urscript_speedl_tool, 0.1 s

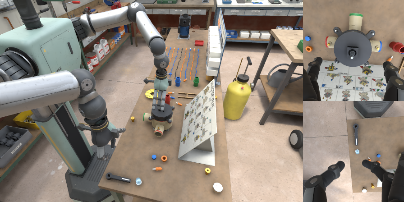R -188 566 372, 1 100 0, 22 0 98, 36, tips 0 -28 145, 23 99 133, 0 26 147, -23 101 131. L 27 637 752, -1 100 -3, 23 3 97, 126, tips 0 74 145, 23 -101 130, 0 -74 147, -23 -101 130. Base. Camera 857, -3 65 76, 100 5 0

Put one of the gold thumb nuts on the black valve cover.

speedl(in_tool([0.000, 0.000, 0.000, 0.00, 0.00, 0.00]), a=5) # right
rq_move(182) # right
set_thumb([0.000, 0.000, 0.000]) # right
set_index([0.000, 0.000, 0.000]) # right
set_middle([0.000, 0.000, 0.000]) # right
set_ring([0.000, 0.000, 0.000]) # right
speedl(in_tool([0.054, -0.005, 0.030, -0.01, 0.02, 0.18]), a=5) # left
rq_move(12) # left
set_thumb([0.000, -0.060, -0.003]) # left
set_index([0.000, 0.000, 0.000]) # left
set_middle([0.000, 0.035, -0.001]) # left
set_ring([0.000, 0.000, 0.000]) # left
set_base([0.000, 0.000, 0.00])
